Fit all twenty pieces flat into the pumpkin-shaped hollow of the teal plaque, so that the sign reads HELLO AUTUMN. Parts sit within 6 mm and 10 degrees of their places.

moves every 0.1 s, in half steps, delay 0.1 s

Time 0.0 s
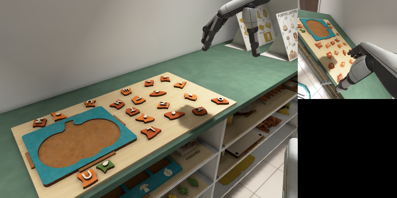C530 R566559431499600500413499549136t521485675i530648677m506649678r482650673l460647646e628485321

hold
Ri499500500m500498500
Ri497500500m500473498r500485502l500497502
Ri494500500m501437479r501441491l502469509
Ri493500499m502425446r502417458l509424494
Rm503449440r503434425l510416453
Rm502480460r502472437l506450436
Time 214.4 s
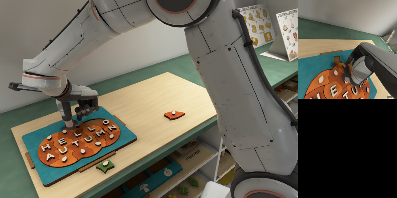C530 R433617409499600500521500598004t524548655i525586657m509562605r486558593l470556585e514505334

R567470520502536498500
R596482528502552498500
R614494530503562496500
R624498532503566496500
R628498531503568495500
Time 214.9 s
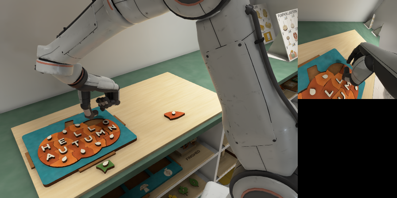C530 R459613417500600503564498577004t524548655i525586657m509562605r486557594l470556585e520503336

R629500529501568494500
R629502527501568494500
R628502524502566492500
R631500521500568492500
R629504518500568492500
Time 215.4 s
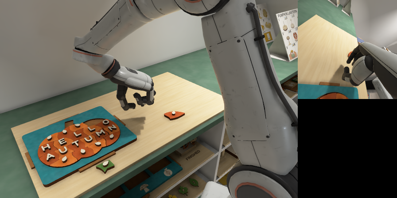C530 R493612424505600502597495524005t524548655i525586657m509562605r486557594l470556585e524503343

R627512516499568494500
R610524512499558494500
R588532510499546494500
R558532506499532494500
R526526501
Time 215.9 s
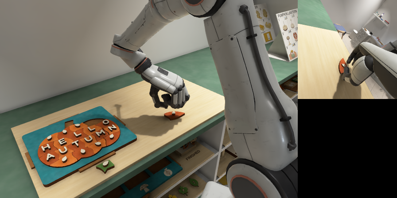C530 R518618427508600498597492478005t524548655i525586657m509562605r486557594l470556585e528506352

R508516500500504498500
hold
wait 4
R500500498
hold
hold
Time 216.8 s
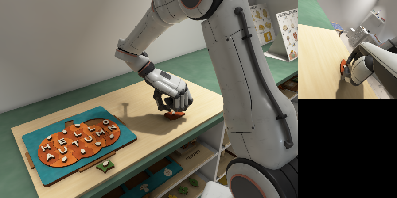C530 R520621427509600498596490475005t524548655i525586657m509562605r486557594l470556585e527508356

R500498498
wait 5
R500504500
R500510502500498502500
R500512502
R502508500
R500504498
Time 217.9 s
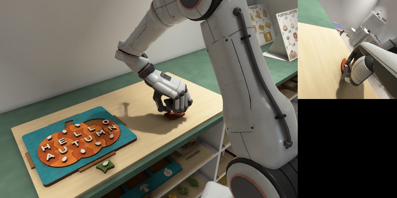C530 R520623428509600497597491476005t524548655i525586657m509562605r486557594l470556585e527508357

R500500498
hold
hold
Rt500505500i500494500
hold
Rt500505500i501494500
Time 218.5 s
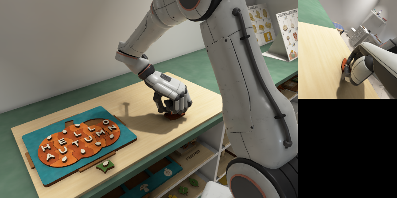C530 R520624428508600497597491475000t524551655i525582657m509561605r486557594l470556585e527508357

Rt500503500i501494499
Rt500503500i501494499
Rt500500499i500497498r500500499l500500499
Rt501503497i501496496m500501498r500500497l500500497
Rt501505496i501494496m500500495r500500496l501500496
R500492498r500500496l501501496
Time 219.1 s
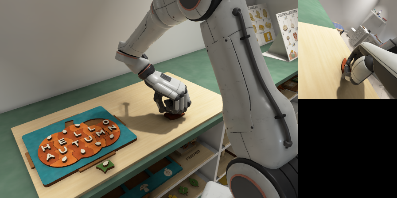C530 R520624428508600497597491475000t524552654i526580657m509562603r486557592l470556583e527508357

R500480498m500500495r500500496l501501496
R496466497m500500496r500500496l501501497
R488454498m500500496r500501496l500501497
R464450495502498500500m500500496r500501496l500501497
R431460488500496500500m500500496r499501496l500501497
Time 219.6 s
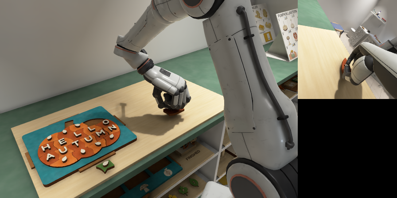C530 R518615427508600498597492476000t525552654i526579657m509562596r486557585l470558577e528506353

R401476484500494498500m500500496r499501496l500501497
R381490482500492498500m500501496l500501497
R373498480500492500500r500502498
R371502482500492500500m500502498
R371502482500492502500
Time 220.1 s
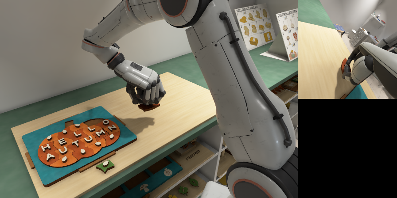C530 R488611423510599499598490482000t525552654i526579657m509563590r486559580l469559573e513513355

R369500481500492502500r499502499
R369504479500490502500
R375510480502490502500
R389516483501492504500
R413522488499494504500
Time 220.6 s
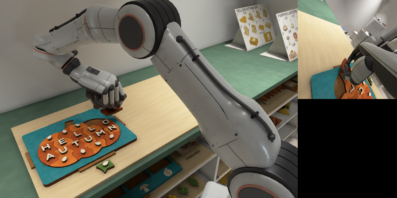C530 R454612418511599500599489489000t525552654i526579657m509564589r485561580l469559572e494530357

R446524493
R474520497
R492510500502498502500
R500502500
hold
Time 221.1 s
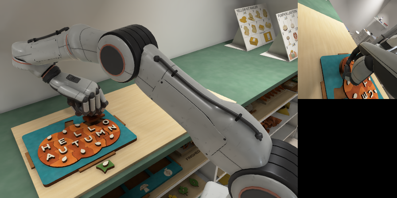C530 R444617417510599500599490492000t525552654i526579657m509564589r485561580l469559572e489537358

hold
hold
R502500500
hold
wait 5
R502500498500498502500
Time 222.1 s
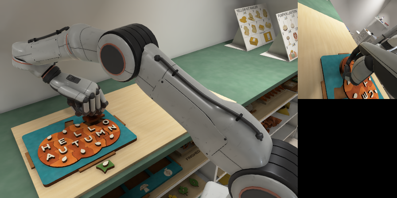C530 R443617417510600500599490492000t525552654i526579657m509564589r485561580l469559572e489537358

R502504498501494504500
R502508498503490505500
R502510498
R502510498500498502500
R502510500
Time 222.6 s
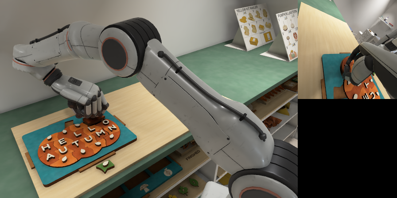C530 R444620416507600501600493497000t525552654i526579657m509564589r485561580l469559572e490533356

R502508498
R500506498
R500504500
R502504500
hold
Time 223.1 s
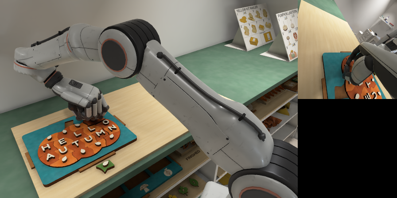C530 R443622416507600501600493497000t525552654i526580657m509564589r485561580l469559572e490534356

R502500500
R502500500500498500500
hold
hold
hold
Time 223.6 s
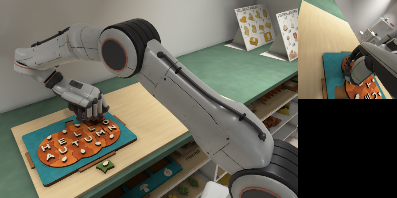C530 R443622417507600501600493498000t524552654i526580657m509564589r485561580l469559572e490534356

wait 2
R502500498
R505500497
R505500497
R504500499
hold
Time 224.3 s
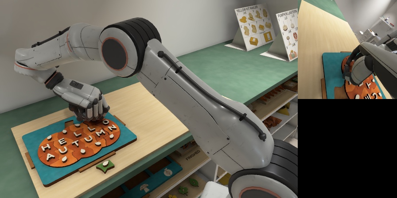C530 R444622416507600501600493498000t525552654i526579657m509564589r485561580l469559572e490533356

hold
R500500500
hold
hold
Rt500503499i500497499
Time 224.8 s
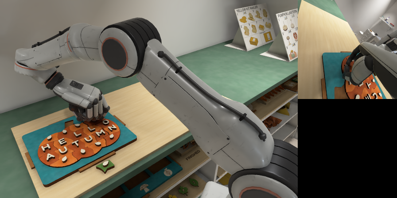C530 R444622416507600501600493498000t524551654i526579657m509564589r485561580l469559572e490534356

R502498498t499500500i500499500
Rt500499500i500501500
Rt500498500i500502500
Rt501497500i500503500
Rt500499500i499504500m500498506r500497504l501498503
Rm500497510r501495505l501496505
Ri500501500m500498511r500498508l500499506
Rr500499505l500499504
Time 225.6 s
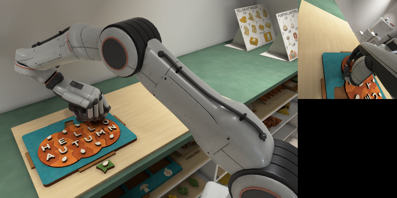C530 R444622416507600501600493498002t525550654i525584657m509561597r486557584l469556576e490533356

Rm500502505r500499504
Rm500500503r500500503l501500502
Rm500500503r500500503l501500502
Rm500500502r500500503l501500502
R502494500t500498500i500502499r500500503l500500502
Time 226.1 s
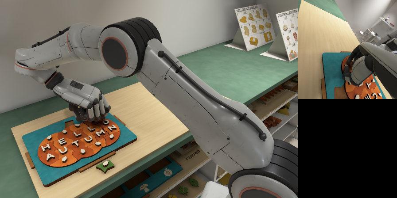C530 R444622416507600501600493498002t525550654i526584657m509561604r486556591l469556581e490533356

R502484500l500500503
R503472495500502500500m500500501
R507462487500506500500
R515462468500512500500l501500501
R525468440500520500500
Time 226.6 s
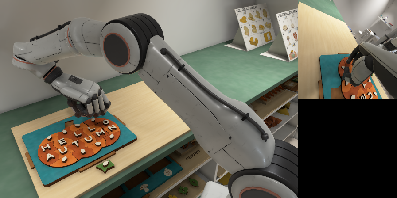C530 R445615413507600501600494493005t524548654i526586656m509562605r486557593l469556584e492529354

R534480413500530498500
R541492400498536498500
R545498391496538497500
R545500389496540497500
R541504388496540499500
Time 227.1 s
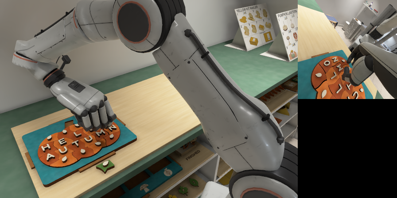C530 R456613386507600499592493462005t524548654i526586656m509562605r486557593l470556585e502515345

R541512390494538499500
R536522403494534499500
R527530426494528499500
R518530453496518499500
R511524478
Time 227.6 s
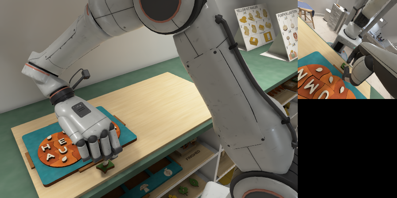C530 R463618365507600496579492439005t524548654i526586656m509562606r486557593l470556585e509509339

R506516493
hold
hold
hold
hold
hold
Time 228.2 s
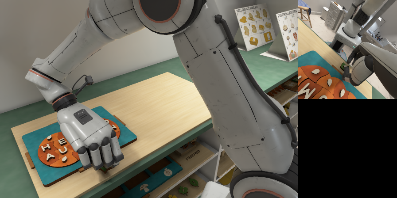C530 R464621363507600495578491438005t524548654i526586656m509562606r486557593l470556585e509509339

hold
R502504500498502500500
R502510500498502502500
R502510500
R502508498
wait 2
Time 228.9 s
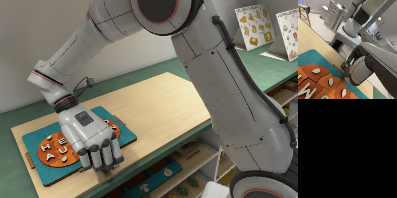C530 R464623363507600493577491437005t524548654i526586656m509562606r486557593l470556585e508509340

hold
hold
Rt500503500i500498500
Rt500505500i500496500
hold
Rt500503500i500496500
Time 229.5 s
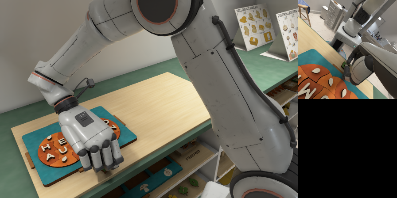C530 R464623363507600493577491437000t525551654i526583656m509562605r486557593l470556585e508509340

Rt500502500i500496500
Rt500503500i501496500
R502500500t500499500i500500501
Rt500501499i500498499m500500499l500500499
Rt500503498i500496498m500500496r500501497l500500497
Rt500503499i500497498m500499495r500500496l501500496
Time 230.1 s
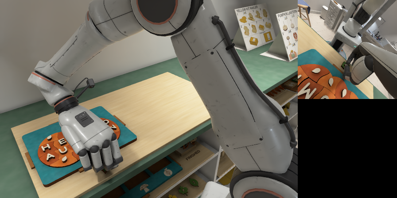C530 R464623363507600493577491437000t524553655i526581657m509561605r486557593l470556585e508509340

R502496500m500500495r500500496l501501496
R502486500m500500495r500500496l501501496
R500474500r500501496
R496460507500494500500m500501497l500501497
R488450520500484500500r499502498
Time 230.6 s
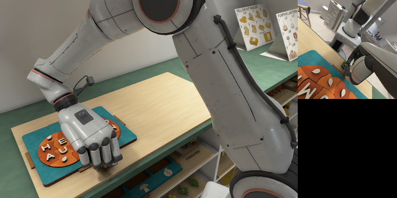C530 R463620363506600493578491438000t524553655i526580657m509561597r486557586l470557578e510508339

R466454546500466498500r499502498
R445468570500446498500m500500498l500500499
R426486591500432498500t501504498i501496498m500501497r500501497l500500498
R419496604502424498500t501505498i501495498m500501496r500501497l500501497
R412500609504420499500m500501496r500501497
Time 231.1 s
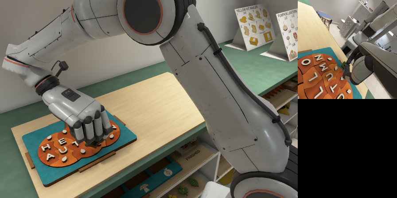C530 R452611378508600495595491471000t524553655i526580657m509563594r486559584l469558576e501515341

R413500607504420501500t501506497i501494497r500501497l500501498
R414504603504422501500r500501498
R414510599506426501500m500500499
R429518579505440503500
R448522557503456505500
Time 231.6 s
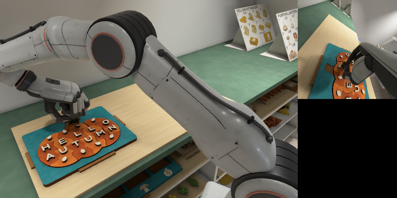C530 R427613408510599503588490546000t525553655i526580657m509564590r486561580l469559573e486531345

R471520531503474505500
R489514514
R499506504504496503500
hold
hold
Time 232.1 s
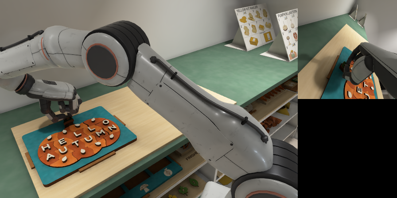C530 R422617414508600505580490559000t525553655i526580657m509564589r486561580l469559573e485533346

hold
hold
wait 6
R504500501500498502500
R504504501497496504500
R504506499497494505500
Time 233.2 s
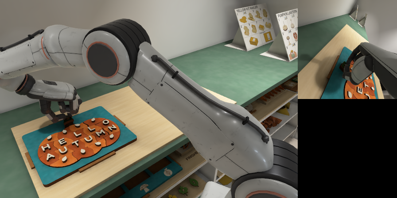C530 R422618415507600505579491560000t525553655i526580657m509564589r486561580l469559573e486531346

R502506498497492505500
R502506498497494504500
R502508500
R502510500
R502510500
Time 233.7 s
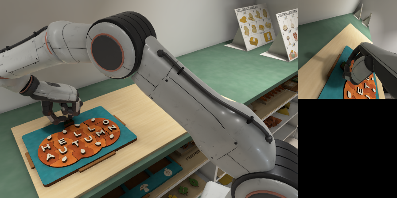C530 R422620414504600503577495564000t525553655i526580657m509564589r486561580l469559573e488529345

R502506498t500507497
R502506498
hold
R502502500
hold
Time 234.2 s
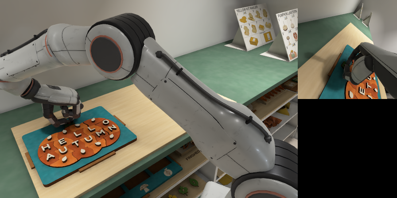C530 R422622414504600503577495564000t525553655i526580657m509564589r486561580l469559573e487530345

hold
hold
Rt500503499i501497499
Rt501500500i500499500
Rt500499500i500501500
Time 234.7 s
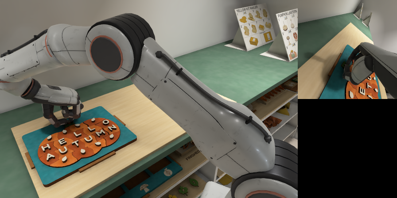C530 R422622414504600503577495564000t525553655i526580657m509564589r486561580l469559573e487530345

Rt500498500i500502500
Rt500497500i500503500
Rm500499506r500498505l500500503
Rm500497510l501497507
Rm500498511r500496506l501498504
